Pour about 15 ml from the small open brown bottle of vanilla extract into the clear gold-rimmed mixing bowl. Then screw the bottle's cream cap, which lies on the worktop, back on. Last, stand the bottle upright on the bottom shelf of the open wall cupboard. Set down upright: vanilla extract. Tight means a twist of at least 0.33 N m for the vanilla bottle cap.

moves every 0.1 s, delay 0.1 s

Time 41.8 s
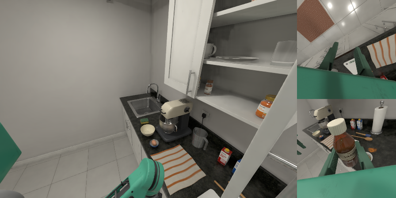C526 R566633239534526590593500464046e463645143 L501658302500600500540500592046e424623255 E566525

B507565500
B508567500
B508569500
B508571500
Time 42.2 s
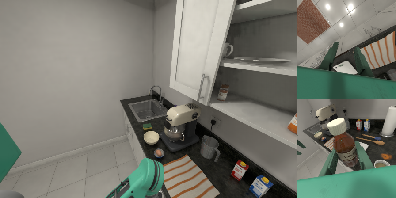C526 R566633239534526590593500464046e464645140 L501658302500600500540500592046e425623251 E566525

B508573500
B508574500
B508573500
B507573500
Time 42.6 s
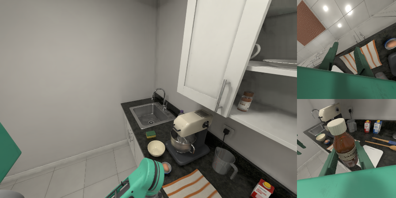C525 R566633240534526590593500464046e464645139 L501658302500600500540500592046e425623251 E566525

L500500500 B507573500
B508572500
B508570500
B508568500
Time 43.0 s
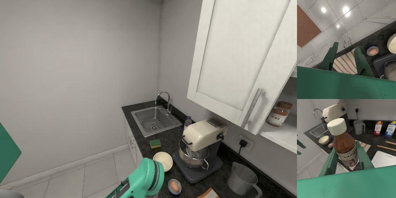C525 R566633240535526590593500464046e464645140 L501658302500600500540500592046e425623251 E566525

B507568500
B507565500
B507562500
B506558500
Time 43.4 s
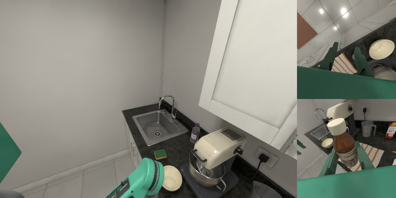C525 R566633240535526590593500464046e464645140 L501658302500600500540500592046e425623251 E566525

B506554500
B505549500
B505545500
B504541500
